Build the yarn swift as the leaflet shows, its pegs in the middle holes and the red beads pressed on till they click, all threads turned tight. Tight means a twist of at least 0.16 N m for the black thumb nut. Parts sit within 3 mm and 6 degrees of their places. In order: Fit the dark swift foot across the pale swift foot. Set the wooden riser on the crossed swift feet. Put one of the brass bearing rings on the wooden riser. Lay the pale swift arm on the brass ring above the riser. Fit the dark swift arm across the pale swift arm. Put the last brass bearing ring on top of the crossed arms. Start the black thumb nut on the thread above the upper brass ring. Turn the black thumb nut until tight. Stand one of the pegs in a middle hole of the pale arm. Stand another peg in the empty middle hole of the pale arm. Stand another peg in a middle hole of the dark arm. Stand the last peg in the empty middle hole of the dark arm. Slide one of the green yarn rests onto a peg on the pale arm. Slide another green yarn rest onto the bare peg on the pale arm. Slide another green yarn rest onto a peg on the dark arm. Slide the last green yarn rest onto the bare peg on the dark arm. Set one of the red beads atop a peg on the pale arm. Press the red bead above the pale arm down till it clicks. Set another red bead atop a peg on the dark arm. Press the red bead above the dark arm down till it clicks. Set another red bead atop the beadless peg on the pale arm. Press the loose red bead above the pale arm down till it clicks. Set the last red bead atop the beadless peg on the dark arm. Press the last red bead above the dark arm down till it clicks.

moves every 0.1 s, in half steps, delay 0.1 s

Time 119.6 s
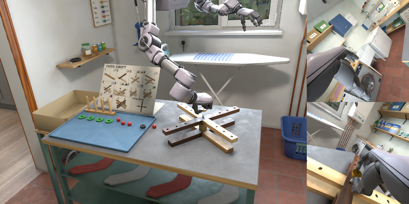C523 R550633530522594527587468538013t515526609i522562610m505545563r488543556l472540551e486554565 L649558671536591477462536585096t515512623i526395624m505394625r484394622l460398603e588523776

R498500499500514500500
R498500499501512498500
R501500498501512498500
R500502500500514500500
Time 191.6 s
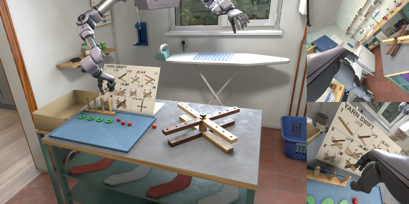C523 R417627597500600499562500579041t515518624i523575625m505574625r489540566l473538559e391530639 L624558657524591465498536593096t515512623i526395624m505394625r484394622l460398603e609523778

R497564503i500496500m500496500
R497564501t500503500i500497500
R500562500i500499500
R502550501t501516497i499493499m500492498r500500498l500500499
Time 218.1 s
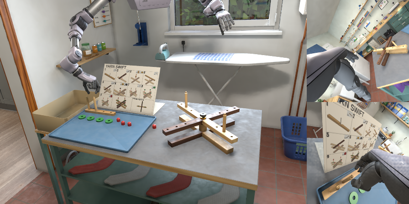C523 R391630609500600500599500514030t515524624i522569625m505569625r489540566l473538559e371533667 L600558650518591462513536592096t515512623i526395624m505394625r484394622l460398603e605523772

hold
R500500500
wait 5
R501500498
hold
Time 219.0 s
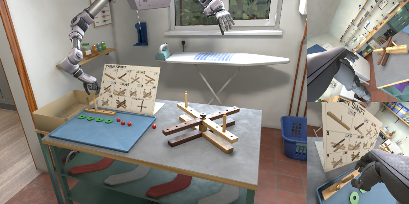C523 R391630609500600500599501514030t515524624i522569625m505569625r489540566l473538559e372535667 L600558650518591462513536592096t515512623i526395624m505394625r484394622l460398603e605523772

hold
hold
R500516500
R501532498
R503544499
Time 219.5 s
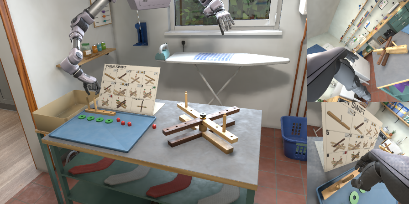C523 R391631609499600500599501514030t515524624i522569625m505569625r489540566l473538559e373536667 L600558650518591462513536592096t515512623i526395624m505394625r484394622l460398603e605523772

R500546500
R498546499
R500544500
R500534500
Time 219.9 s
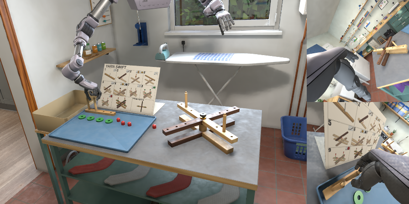C523 R391641609500600500599500514030t515524624i522569625m505569625r489540566l473538559e381544664 L600558650518591462513536592096t515512623i526395624m505394625r484394622l460398603e605523772

R500528500
R500514500
hold
hold
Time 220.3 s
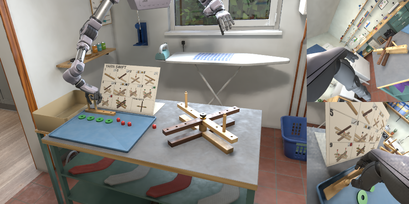C523 R391647609500600500599500514030t515524624i522569625m505569625r489540566l473538559e387548661 L600558650518591462513536592096t515512623i526395624m505394625r484394622l460398603e605523772

hold
Rt500501500i500499500m500499500
Rt500505500i500496500m500496500
Rt500508500i499493500m500492500
Rt500510500i499490500m500490500
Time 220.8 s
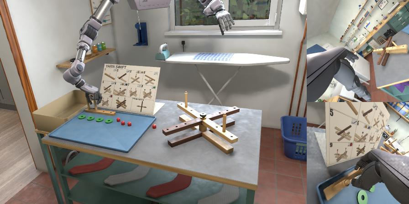C523 R391647609500600500599500514024t515527624i522567625m505566625r489540566l473538559e387548661 L600558650518591462513536592096t515512623i526395624m505394625r484394622l460398603e605523772

Rt500501500i500499500m500499500
Rt501507498i500497499m500497499r500500499l500500499
Rt500501500i500498500m500498500r500500501l500500501
Rt500502501m500496501r500500501l500500501
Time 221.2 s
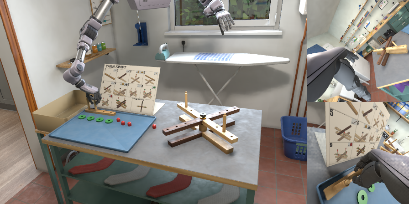C523 R391647609500600500599500514013t515534624i522562625m505561625r489540565l473538559e387548661 L600558650518591462513536592096t515512623i526395624m505394625r484394622l460398603e605523772

Rt500497501m500500501
Rt501505498i500499499m500499499r500500499l500500499
Rt501511496i500496498m500496497r500500497l500500497
Rt501515494i500494497m500494496
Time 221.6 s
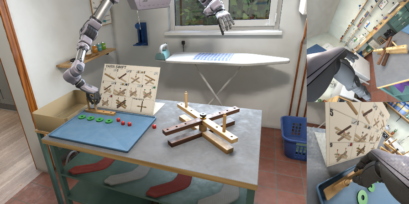C523 R391647609500600500599501514008t515536624i522559625m505559625r489540566l473538559e387548661 L600558650518591462513536592096t515512623i526395624m505394625r484394622l460398603e605523772

R500496500t501512496r500500497l500500497
R498478499t501512496i499493498m500493498r500500497
R499456497500502500500r500500497l500500498
R504440493500506500500r500500497l500500498
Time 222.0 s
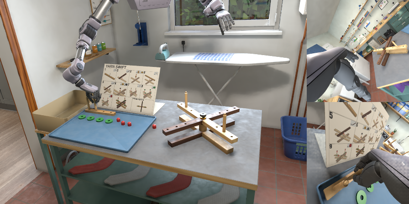C523 R391645609499600500599501514006t515537623i522559624m505558624r489540562l473538556e385547662 L601558650518591462513536592096t515512623i526395624m505394625r484394622l460398603e605523772

R515436486501510498500m500494497r500501497l500501498
R534450469501520498500
R550466452501532498500r500501498l500501498
R558474444498540499500
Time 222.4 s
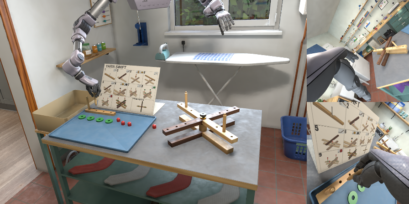C523 R396632604499600500600501503006t515537623i521558624m505557625r488541558l473538553e376539666 L600558650518591462513536592096t515512623i526395624m505394625r484394622l460398603e606523772

R558474442498540499500
R556474443500538500500r500501499l500501499
R558474442500538500500
R558476444498540499500
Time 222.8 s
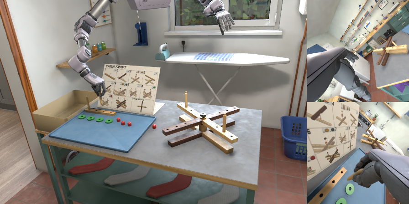C523 R407627592499600500597501475006t515537623i521558624m505557625r488542557l472539551e377540666 L600558650518591462513536592096t515512623i526395624m505394625r484394622l460398603e605523772

R558474444498540499500
R556474443498540499500
R555476445500538500500
R555476445500538500500
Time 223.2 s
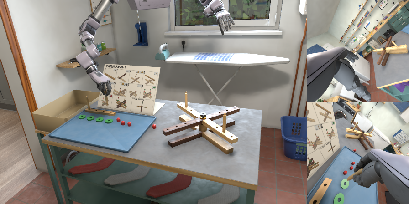C523 R419621580500600500586500449006t515537623i521558624m505557625r488542556l472540551e383546666 L600558650518591462513536592096t515512623i526395624m505394625r484394622l460398603e605523772

R556474443500538500500
R555476445498538499500
R554476447497538501500
R545480456499530502500
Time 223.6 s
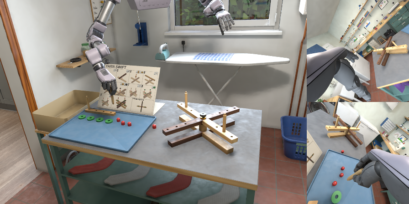C523 R431616569500600500569500427006t515537623i521558624m505557625r488542556l472540551e395555663 L600558650518591462513536592096t515512623i526395624m505394625r484394622l460398603e605523772

R532486469500522500500
R516494484500512500500
hold
hold
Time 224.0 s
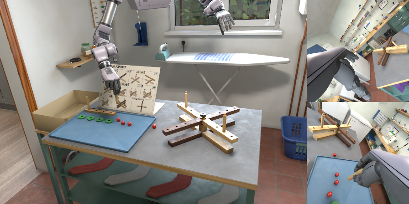C523 R436614563500600500558500419006t515537623i521558624m505557625r488542556l472540551e405559661 L601558650518591462513536592096t515512623i526395624m505394625r484394622l460398603e605523772

R498500499
B501500501
B505504508
B512511520
B521519536
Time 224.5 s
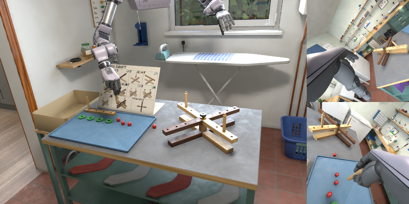C523 R437614562500600500559501419006t515537623i521558624m505557625r488542556l472540551e406559660 L601558650518591462512536592096t515512623i526395624m505394625r484394622l460398603e606523772

B529526549
B535533561
B540538570
B542540574
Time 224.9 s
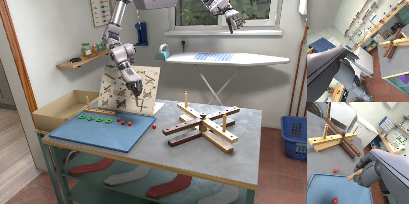C523 R472614551500600500569500428006t515537623i521558624m505557625r488542556l472540551e428559644 L622558660523591465500536593096t515512623i526395624m505394625r484394622l460398603e611523781

B543541576
B542541575
B540538571
B536534563
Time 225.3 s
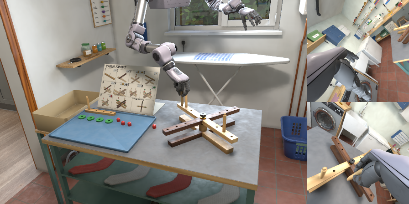C523 R531614543500600500583500444006t515537623i521558624m505557625r488542556l472540551e468559624 L655558682530591470480537591096t515512623i526395624m505394625r484394622l460398603e617523798

B530529554
B523521540
B514513526
B506505511
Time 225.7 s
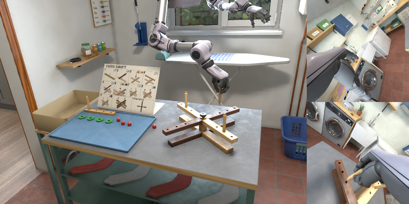C523 R575614546499600500591501458006t515537623i521558625m505557625r488542556l472540551e499559615 L675557702535591476466536587096t515512623i526395624m505394625r484394622l460398603e619523810

hold
hold
hold
hold
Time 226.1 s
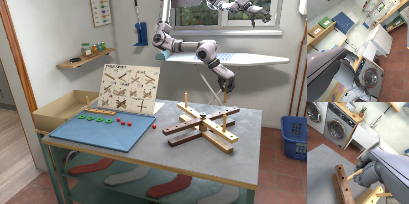C523 R579614546499600500592501460006t515537623i521558624m505557625r488542556l472540551e503559614 L676558705535591476464536586096t515512623i526395624m505394625r484394622l460398603e618523812

hold
hold
R506508502
R514514503500498500500
R518518504
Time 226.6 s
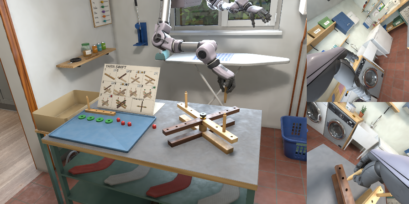C523 R579614546500600500592500460006t515537623i521558624m505557625r488542556l472540551e503559615 L676558705535591477464536586096t515512623i526395624m505394625r484394622l460398603e618523812

R514516503500498500500
R508510503
hold
R501500498
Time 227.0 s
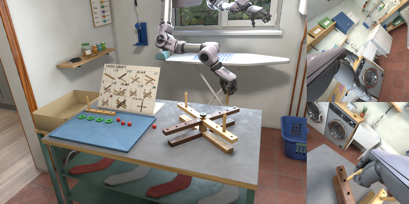C523 R583618547500600500592500461006t515537623i521558624m505557625r488542556l472540551e507561616 L676558705535591477464536586096t515512623i526395624m505394625r484394622l460398603e618523812

hold
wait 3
Rt500511496i499492497r500501499
hold
R497502501
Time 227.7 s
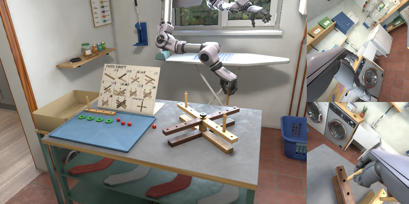C523 R583618547500600500592500461006t515537623i521558624m505557625r488542556l472540551e508561615 L676558705535591477464536586096t515512623i526395624m505394625r484394622l460398603e618523812

hold
R498500499
hold
hold
R501516503497500497500
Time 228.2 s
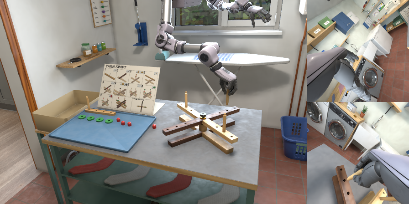C523 R582618547500600500592500461006t515537623i521558624m505557625r488543555l472540551e507561615 L676558705535591477464536586096t515512623i526395624m505394625r484394622l460398603e618523812

R501532504495500496500
R500538506497500497500
R501530503497500497500
R502524501
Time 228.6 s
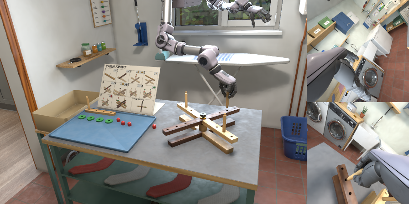C523 R582623547502600498592498461006t515537623i521558624m505557625r488543555l472540551e508562617 L676558705535591477464536586096t515512623i526395624m505394625r484394622l460398603e618523812

R499522502
R500520500
R500518500
R500512500
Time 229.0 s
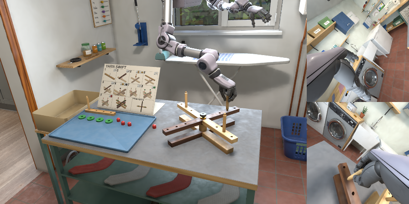C523 R583627548503600497592497461006t515537623i521558624m505557625r488543555l472540551e510562618 L676558705535591477464536586096t515512623i526395624m505394625r484394622l460398603e618523812

Rt502511497m500493497
hold
hold
Rt500506498i500497499m500497498
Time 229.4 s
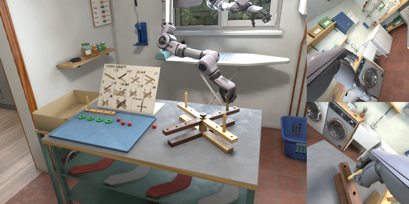C523 R583629548503600497592497461006t515537624i521557624m505557624r488543555l472540551e510562619 L676558705535591477464536586096t515512623i526395624m505394625r484394622l460398603e618523812

Rt499500500i500501500m500501500
hold
Rt500499500m500501500
Ri500501500
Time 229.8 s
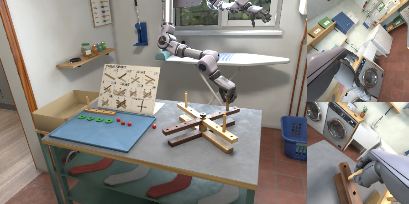C523 R583629548502600497592497461008t515535624i522559625m505559625r488543555l472540551e510562619 L676558705535591477464536586096t515512623i526395624m505394625r484394622l460398603e618523812

Rt500499500m500501500
Rt500495499i500505500m500505500r500500501
Rt500491500i501509500m500510500r500498505l500499504
Rr500499505
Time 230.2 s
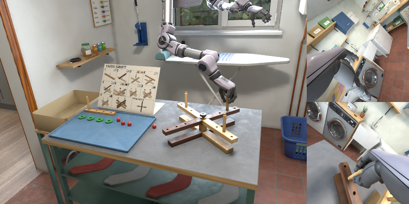C523 R583629548502600497592497461011t515534624i522560625m505560625r488543555l472540551e510562619 L676558705535591477464536586096t515512623i526395624m505394625r484394622l460398603e618523812

Rt500495501i500505501r500499505l500499505
Rr500499505l500499504
Rr500499505l500499504
R500490500t500499500r500499503
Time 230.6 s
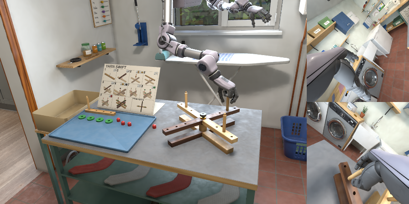C523 R583629548502600497592497461029t515525624i522569625m505569625r488541561l473538556e510562619 L676558705535591477464536586096t515512623i526395624m505394625r484394622l460398603e618523812

R500474500
R500458500r500500501
R500446500
R500438500
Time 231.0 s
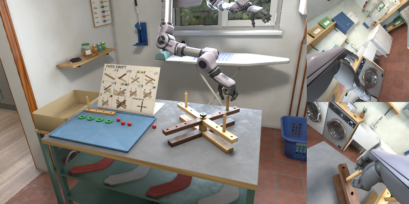C523 R582624548502600497592497461030t515524624i522569625m505569625r489540566l473538559e508562618 L676558705535591476464536586096t515512623i526395624m505394625r484394622l460398603e618523812

R500434500
R500438500
R501448498
R500466500
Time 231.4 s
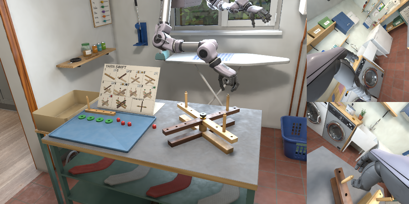C523 R582611548502600497592497461030t515524624i522569625m505569625r489540566l473538559e503560616 L676558705535591476464536586096t515512623i526395624m505394625r484394622l460398603e618523812

R500486500
R501496503
hold
R500500500
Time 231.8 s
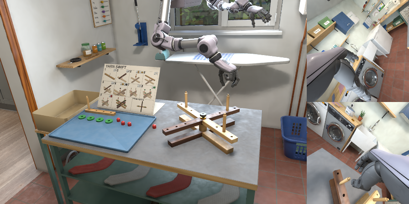C523 R583607548502600497592497461030t515524624i522569625m505569625r489540566l473538559e502559614 L676558705535591477464536586096t515512623i526395624m505394625r484394622l460398603e618523812

B498499497
B492496490
B485491478
B476486466
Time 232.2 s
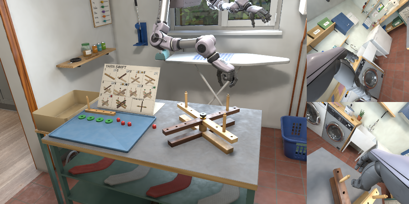C523 R578606547503600497591497460030t515524624i522569625m505569625r489540566l473538559e499559615 L674557703535591476465536587096t515512623i526395624m505394625r484394622l460398603e618523811

B468482455
B460479445
B454476437
B449474429
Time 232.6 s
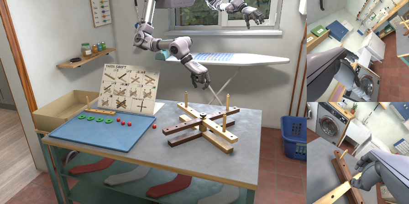C523 R541606547502600497585497448030t515524624i522569625m505569625r489540566l473538559e475559623 L658557688531591471478536590096t515512623i526395624m505394625r484394622l460398603e617523804

B446472425
B442471420
B440470417
B440470417
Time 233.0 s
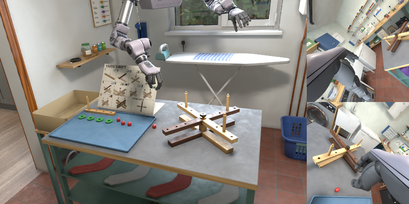C523 R489606554502600497574497433030t515524624i522569625m505569625r489540566l473538559e436559645 L631558671525591466495536593096t515512623i526395624m505394625r484394622l460398603e612523791

B443471420
B445472423
B448474427
B452475433
